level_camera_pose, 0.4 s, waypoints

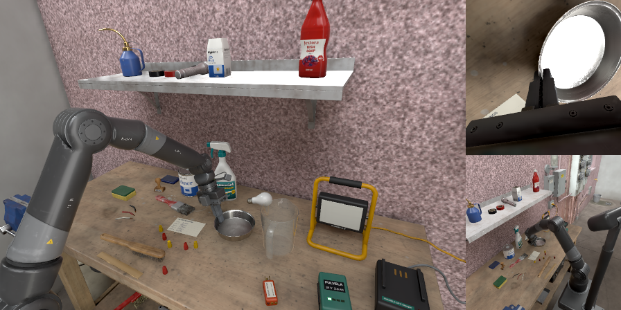R -82 605 771, 26 94 -20, 75 -33 -58, 2. Camera 635, -2 41 91, 100 5 0
R480651443526594480575467442002

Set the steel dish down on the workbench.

R480647443526594480575467443000
